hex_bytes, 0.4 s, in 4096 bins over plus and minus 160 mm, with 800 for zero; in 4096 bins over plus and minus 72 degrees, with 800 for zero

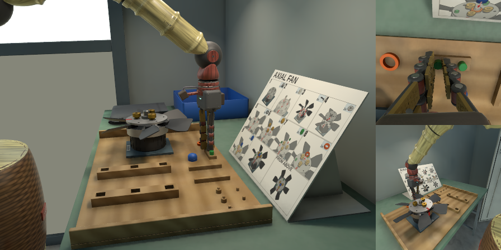R 56 346 977, -1 100 0, 28 0 -96, 12. Base. Camera 387, -1 28 96, 100 3 0

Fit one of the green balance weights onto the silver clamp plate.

7F27F262B800800800EDD800800800
